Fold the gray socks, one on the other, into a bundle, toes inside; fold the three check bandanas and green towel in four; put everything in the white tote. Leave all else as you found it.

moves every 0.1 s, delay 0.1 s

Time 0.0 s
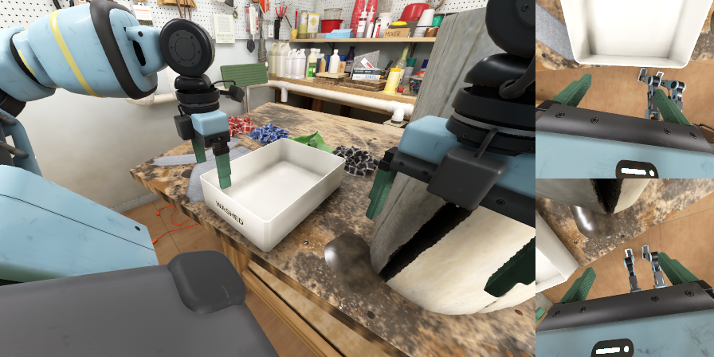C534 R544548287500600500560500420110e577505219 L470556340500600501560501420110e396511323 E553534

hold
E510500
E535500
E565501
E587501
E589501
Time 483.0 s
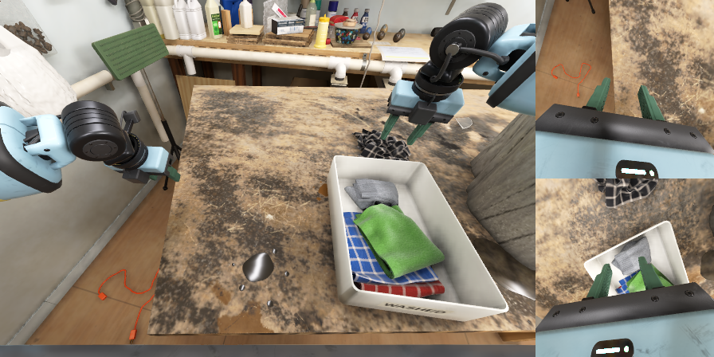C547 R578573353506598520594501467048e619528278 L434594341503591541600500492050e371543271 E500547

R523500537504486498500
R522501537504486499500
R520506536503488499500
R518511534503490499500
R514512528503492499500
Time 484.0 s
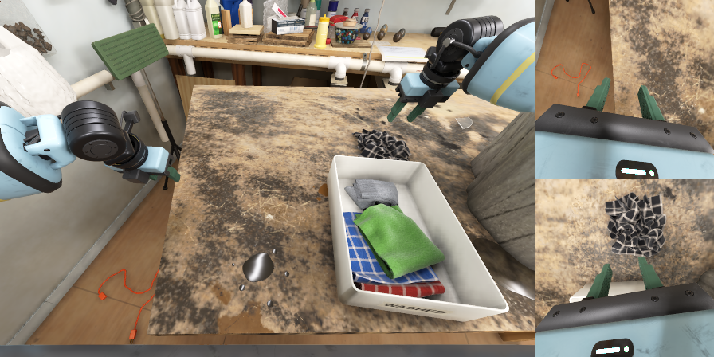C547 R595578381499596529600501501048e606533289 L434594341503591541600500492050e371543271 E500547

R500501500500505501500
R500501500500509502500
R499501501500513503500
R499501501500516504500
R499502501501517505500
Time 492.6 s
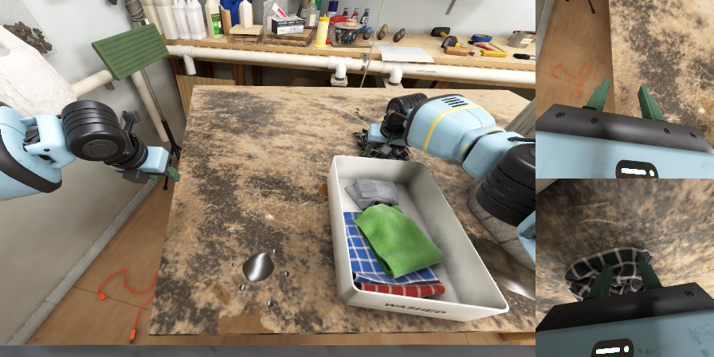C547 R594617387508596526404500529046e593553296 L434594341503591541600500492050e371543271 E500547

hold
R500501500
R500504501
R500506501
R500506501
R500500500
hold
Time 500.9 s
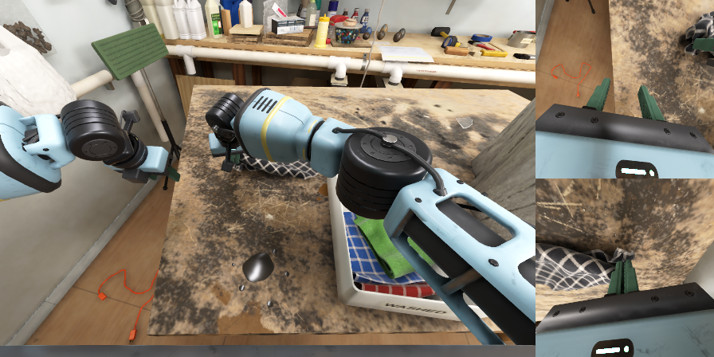C547 R474607368492593537402500479002e536548298 L434593341503591541600500492050e371543271 E500547

R502490501
R503480503501500500500
R504470504503500501500
R505465503504500501500
R506462504503500501500
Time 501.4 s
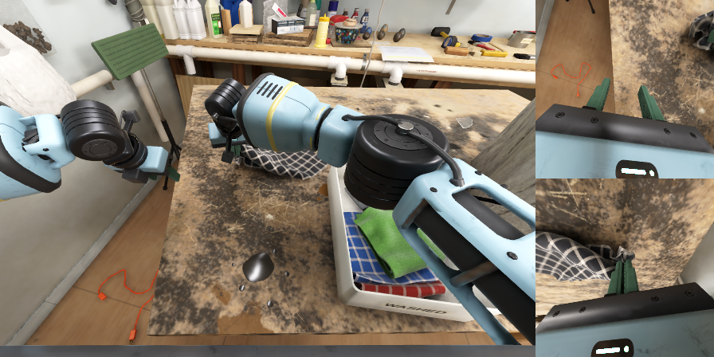C547 R475595370491591540402500479002e541541299 L434593341503591541600500492050e371543271 E500547

R506463503503500501500
R506463503503500501500
R507463502504499500500
R508462502505497499500
R508461501505494498500
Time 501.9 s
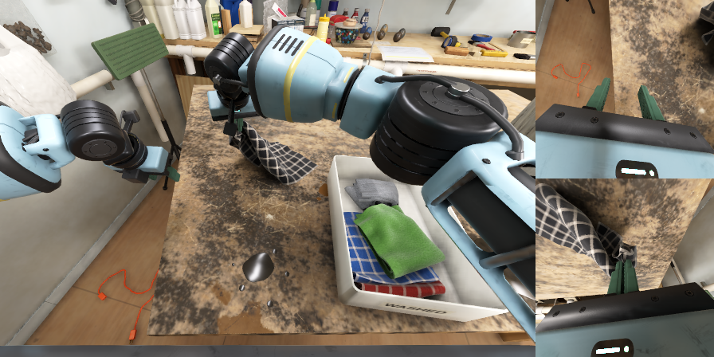C547 R479575371490588546403501477002e547531300 L434594341503591541600500492050e371543271 E500547

R509460501506491496500
R509460500506490495500
R510460500506490496500
R510461500506490496500
R511462500507490496500
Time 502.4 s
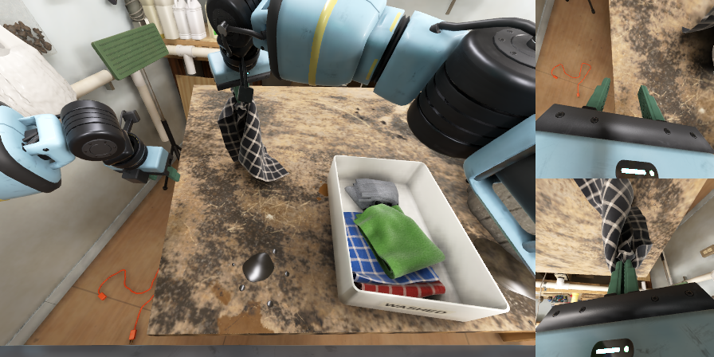C547 R484553371488583554409512461002e554520299 L434594341503591541600500492050e371543271 E500547

R510464500507490495500
R508469500506489494500
R507472499506489493500
R506475498506488492500
R506476498505487491500
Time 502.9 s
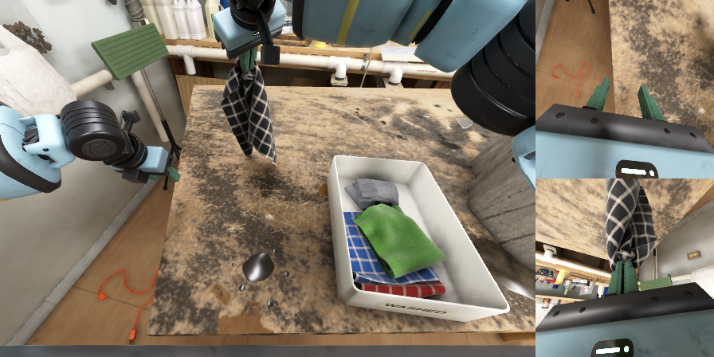C547 R489536371485578561421528446002e560512296 L434594341503591541600500492050e371543271 E500547

R506477497505487490500
R505478496505487490500
R505479495505487490500
R506480495505487490500
R506481495505487490500
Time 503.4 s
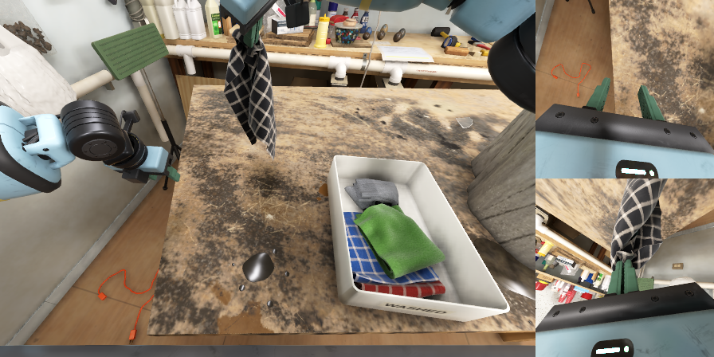C547 R492525369484575564443546432002e563506294 L434593341503591541600500492050e371543271 E500547

R505482494505486490500
R504484493505486490500
R504484494505487490500
R504485494505487490500
R504486494505487489500
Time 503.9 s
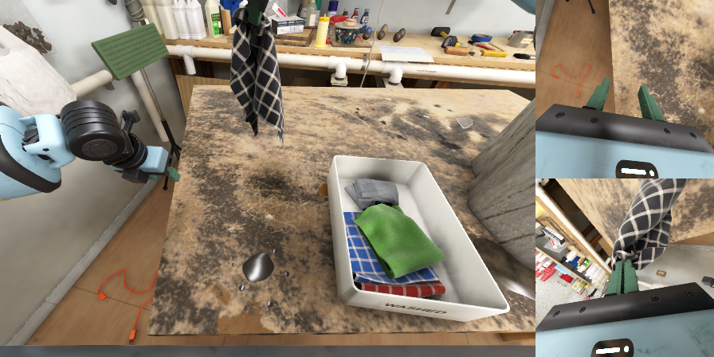C547 R494516365481572567472561426002e567502292 L434593341503591541600500492050e371543271 E500547

R504487494504487489500e506490494
R504488494504487489500
R504488494504488489500
R504489494503488488500
R504489493503488488500
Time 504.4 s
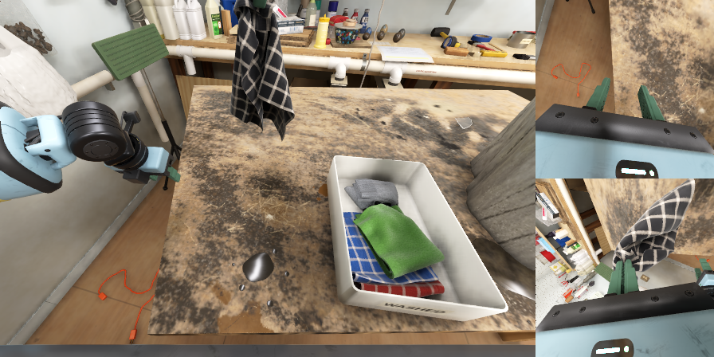C547 R496510362481571567503569428002e569499289 L434594341503591541600500492050e371543271 E500547

R504489493503488488500
R504489493503488488500
R504490493503488488500
R504491493503488488500
R504491493503488488500
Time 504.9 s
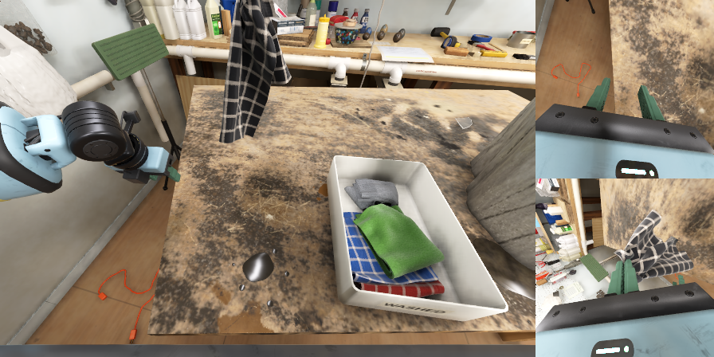C547 R498505359481572567531569435002e570496287 L434594341503591541600500492050e371543271 E500547

R504492493503488488500
R503493493503488488500
R503493493503488488500
R504494493503487487500
R504495493503487487500
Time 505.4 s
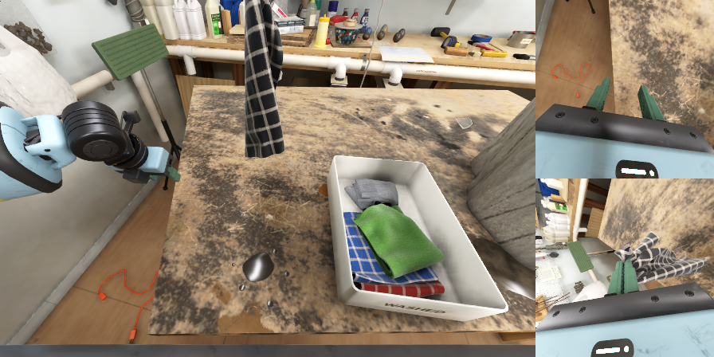C547 R500500355483572567563561451002e572493285 L434594341503591541600500492050e371543271 E500547

R504496493502488488500
R503496493502488488500
R503497493502488488500
R503498493501488488500
R504498493501488488500
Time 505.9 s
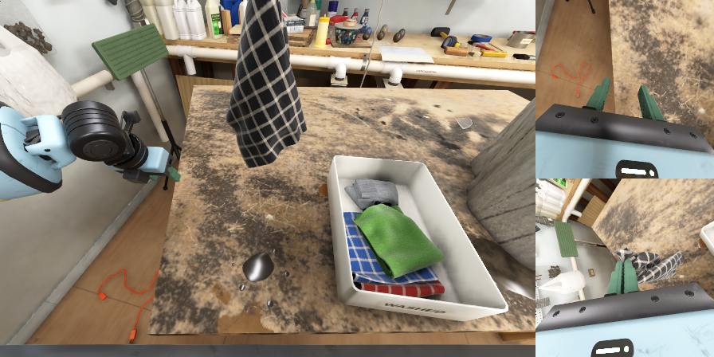C547 R502498351484574566584545470002e574492284 L434594341503591541600500492050e371543271 E500547

R504497493501488488500
R504498493501488488500
R503498493501487488500
R503499493501487487500
R504498493502488487500
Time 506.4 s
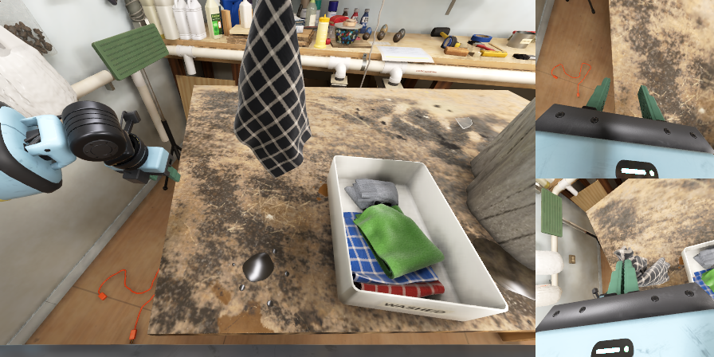C547 R504497347486576564597524493002e575490283 L434594341503591541600500492050e371543271 E500547

R504499493502488488500
R504499493501488488500
R503499493501488488500
R502499494501490490500
R502500496501493493500
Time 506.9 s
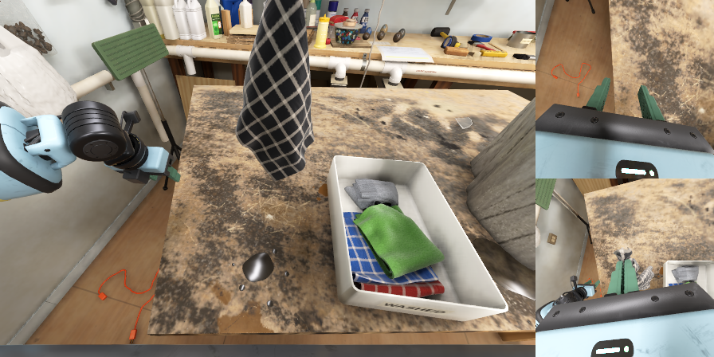C547 R506497343488577563599503515002e576489281 L434594341503591541600500492050e371543271 E500547

R501500498
R500500499500499499500
hold
hold
hold
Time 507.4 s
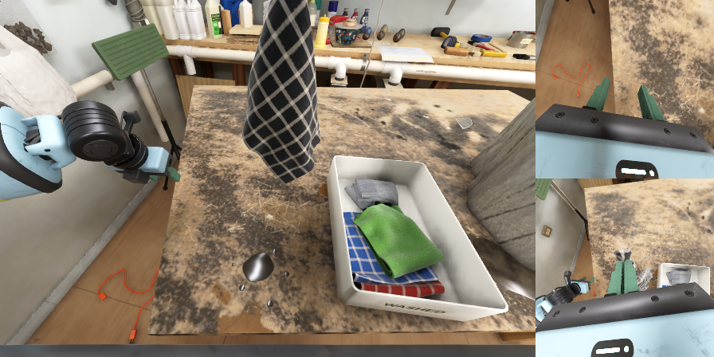C547 R506497343489577563598500518002e576489281 L434594341503591541600500492050e371543271 E500547

hold
hold
hold
hold
hold
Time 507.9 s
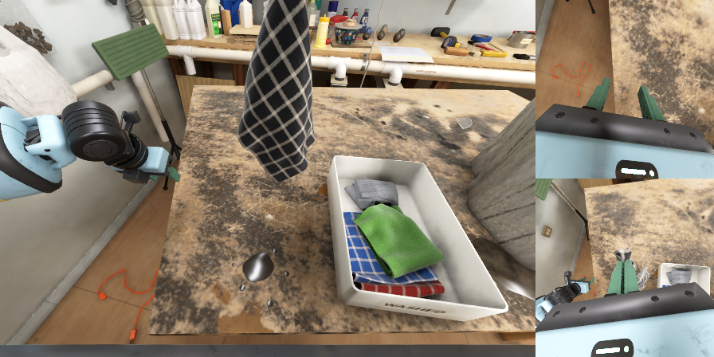C547 R506497343489577563598500518002e576489281 L434594341503591541600500492050e371543271 E500547

hold
hold
hold
hold
hold
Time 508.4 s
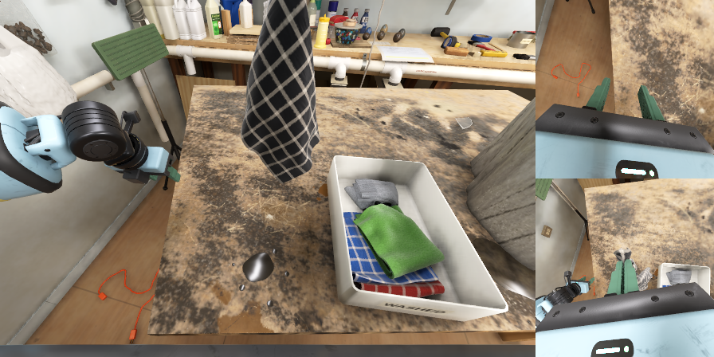C547 R506497343489577563598500518002e576489281 L434594341503591541600500492050e371543271 E500547

hold
hold
hold
hold
hold
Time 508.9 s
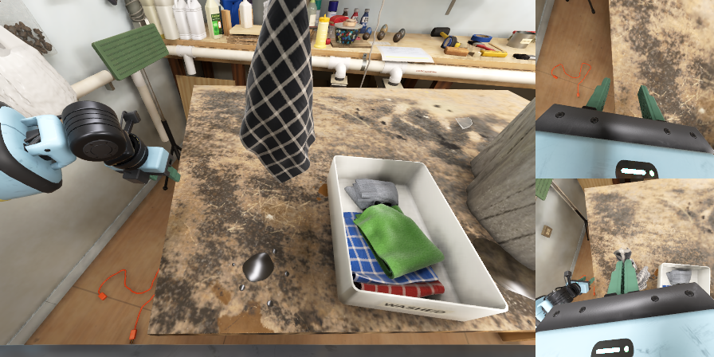C547 R506497343489577563598500518002e576489281 L434594341503591541600500492050e371543271 E500547

hold
hold
hold
hold
hold
hold
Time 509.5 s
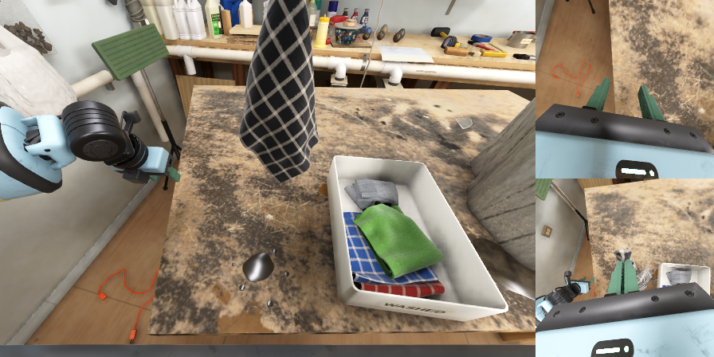C547 R506497343489577563598500518002e576489281 L434594341503591541600500492050e371543271 E500547

hold
hold
hold
hold
hold
L501495501502504499500
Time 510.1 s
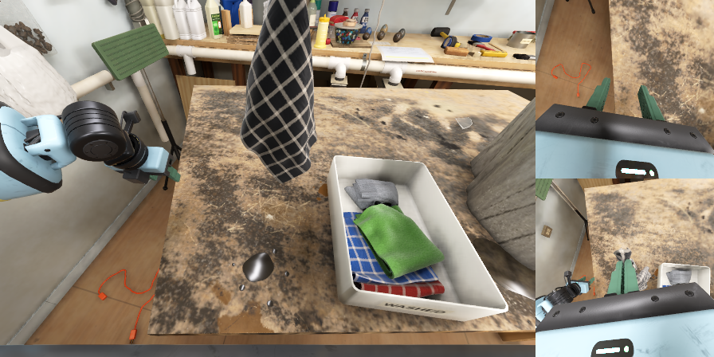C547 R506497343489577563598500518002e576489281 L434594341503591541600500492050e371543271 E500547

L503490503504508499500
R500500500 L505486504505512498500
L507484505506515498500
L508484505507516497500
L508484506507516497500
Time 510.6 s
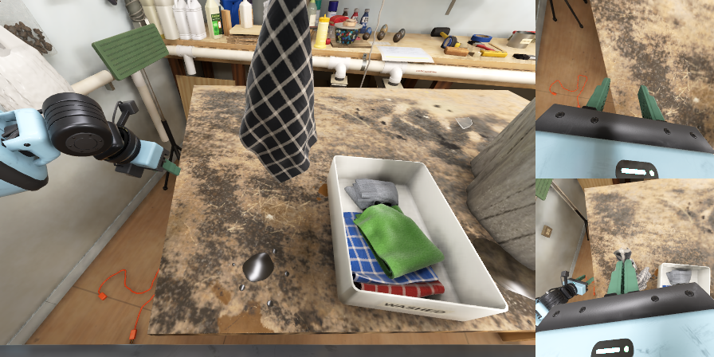C547 R506497343489577563598500518002e576489281 L436588343515587547596499473050e369543268 E500547

L509486505507516497500
L509486506507516498500
L509487506507516497500
L510488506507516496500
L511490505506515494500
